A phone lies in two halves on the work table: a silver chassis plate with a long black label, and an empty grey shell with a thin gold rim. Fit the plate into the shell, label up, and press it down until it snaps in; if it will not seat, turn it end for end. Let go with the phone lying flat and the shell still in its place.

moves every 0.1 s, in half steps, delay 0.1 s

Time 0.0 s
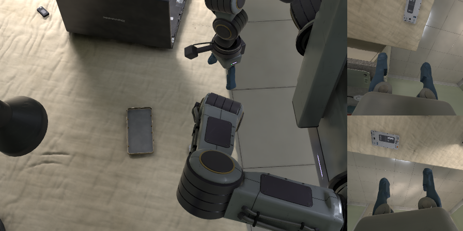C557 R530785464496600499454499589072e551694505 L521783396501600504600499501072e514695347

hold
R500504500 L500504500
R500518500e500518500 L500518500e500518500
R500536500e500536500 L500536500e500536500
R500556500e498554499 L500556500e500554500
R500570500e494562498 L500568500e499566502
R500570500e494562498 L500570500e499566502
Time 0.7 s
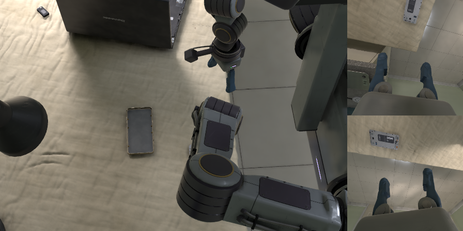C557 R531791464496600499454499589072e550700505 L521788396501600504600499502072e514702348

R500566500e496562499 L500566500e499564502
R500556500e498556499 L500558500e500556500
R500552500e502556501 L500552500e500554500
R500542500e506550502 L500542500e501546498
Re509538501 Le501532496
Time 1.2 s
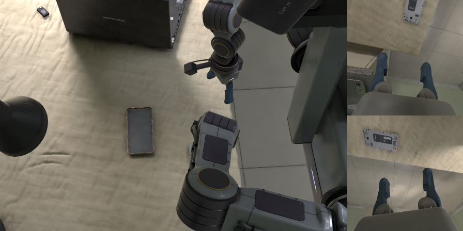C557 R530801464496600499454499589072e550709505 L521799396501600504600499501072e514711348

L500514500
hold
hold
R500502500
hold
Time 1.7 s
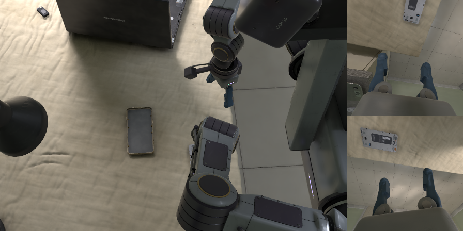C557 R530805464496600499454499589072e551714506 L521803396500600504600499501072e514715347

hold
R491510496503492507500
R480520490505484514500
R464536481511470525500
R451548472514458535500
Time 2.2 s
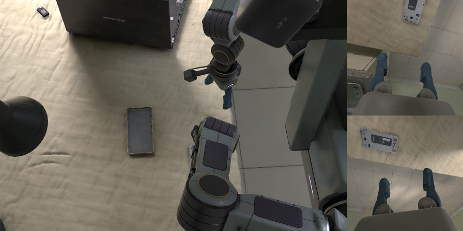C557 R528807463490600501448494585072e546714504 L521803396501600504600499501072e514715347

R446560459520444541500
R447564444522434545500
R459564431521424542500
R474562420519420538500
R493556414519416531500
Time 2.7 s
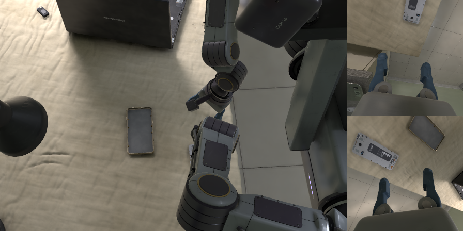C557 R519818454466594504425470559072e531720496 L521803396501600504600499502072e514715347

R509550413520416524500
R516544416517422517500
R519538425516430512500
R515532442514444508500
R512526457511458505500
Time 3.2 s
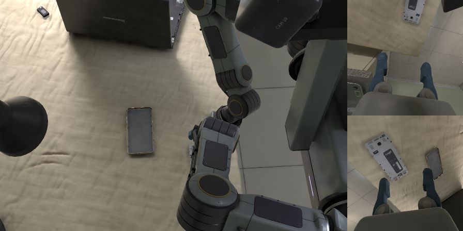C557 R522827439454589494411455512072e520735484 L521803396501600504600499501072e514715347

R507516473
hold
R502504494500494500500
hold
hold
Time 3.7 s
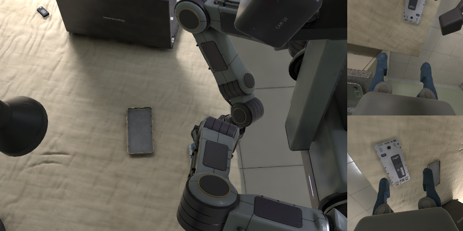C557 R523830435454588491412453497072e515739475 L521803396501600504600499501072e514715347

R500500500
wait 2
R500508497499500492500
R498516496497498483500
R496530495497498470500
R495538496496498460500
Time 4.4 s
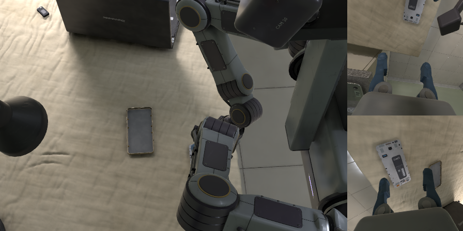C557 R523832434458590489410457497072e517739479 L521803396501600504600499501072e514715347

R494546498495498452500
R496548499495498449500
R496554499494498446500
R496556495495498449500
R496558495495498462500
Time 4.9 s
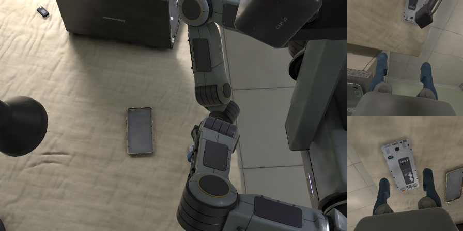C557 R522841433487598485401486496072e516739477 L521803396501600504600499501072e514715347

R498556496496498475500
R500550500
R500538500499500494500
R500524500
hold
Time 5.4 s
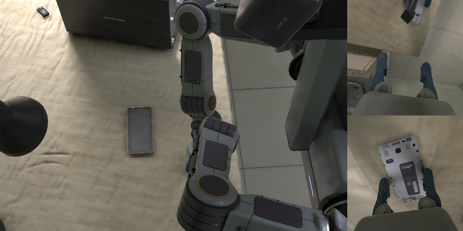C557 R522851433501599483400500495072e515744472 L521803396501600504600499501072e514715347

hold
hold
hold
R500506500500500500490
R500506500500500500490
R500506500500500500490
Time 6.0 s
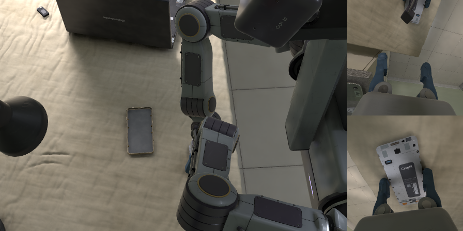C557 R521851432501599483400500495072e515744472 L521803396501600504600499501072e514715347

hold
R500506500500500500490
R500506500500500500490
R500496500500500500490
R500480503
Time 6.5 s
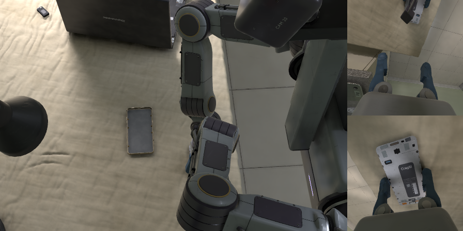C557 R521851432501599483400500495069e515744472 L521803396501600504600499501072e514715347

R491460513
R474442533
R457446553
R442468569
R440490573e519476536
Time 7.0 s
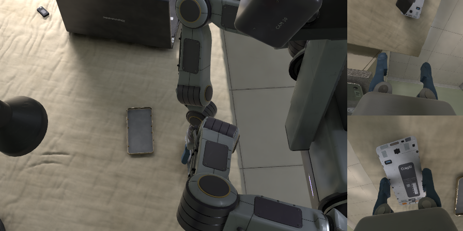C557 R516843439501599483400500495069e516736478 L521803396501600504600499501072e514715347

R447502563
R463504545
R478502526
hold
hold
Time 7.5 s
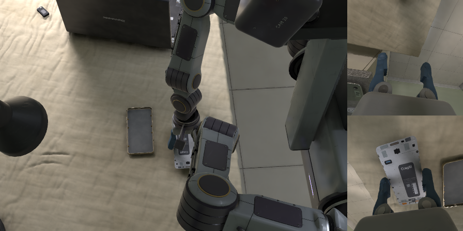C557 R509843447501599483400500495069e518735482 L521803396501600504600499501072e514715347

hold
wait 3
R485500507500498500500
R469500515
R443500528
R423500538
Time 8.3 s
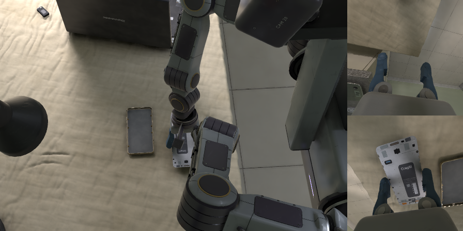C557 R508843448501599483400500495069e518735481 L521803396501600504600499501072e514715347

R407500547
R399500551
R395502553
R397504551
R406506545
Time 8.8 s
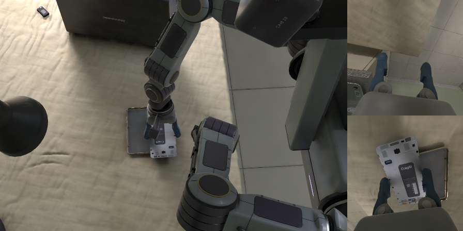C557 R491844456501599483400501495069e516736478 L521803396500600504600499501072e514715347

R423510538
R448516524
R471518513
R488520506
R496520502
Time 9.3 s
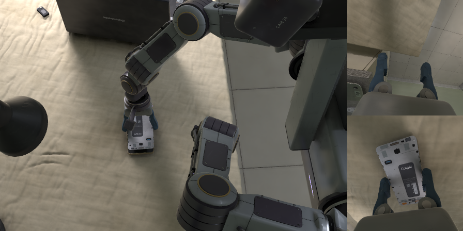C557 R477846463501599483400500495069e514743471 L521803396500600504600499501072e514715347

R499518502
R500516500
R501512498
hold
R500504500
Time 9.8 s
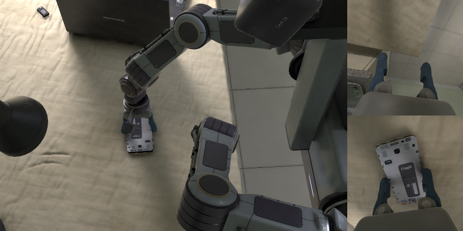C557 R477849463501599483400500495069e515746469 L521803396501600504600499501072e514715347

hold
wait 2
R500502500500500500510
hold
R500496500
R500484500
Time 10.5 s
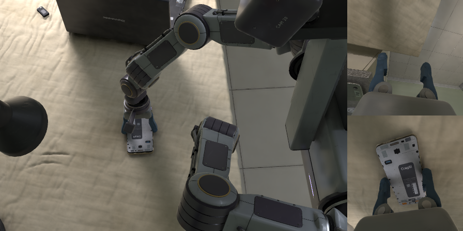C557 R477850463501599484400500495069e515746469 L521803396501600504600499501072e514715347

R500472500
R500470500
R500476500
hold
hold
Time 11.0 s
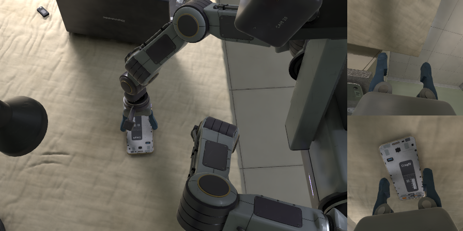C557 R477845463501599484400500495072e514742472 L521803396501600504600499501072e514715347

hold
R500498500500500500462
hold
hold
R500500500
